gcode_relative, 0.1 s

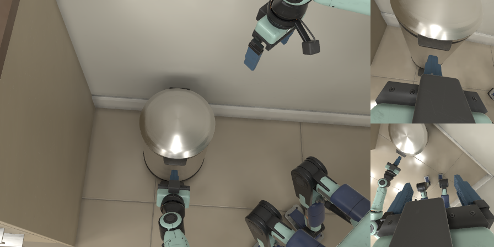R 427 -46 811, 0 0 -100, 0 -100 0, 94. L 423 212 343, 56 -56 -62, -71 -71 0, 0. Camera 228 438 1561, 23 -28 -93, -67 -74 6

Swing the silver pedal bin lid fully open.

T2 G91 G1 X4.0 Y-3.1 Z-0.8 A0.0 B0.0 C0.0 S0.4
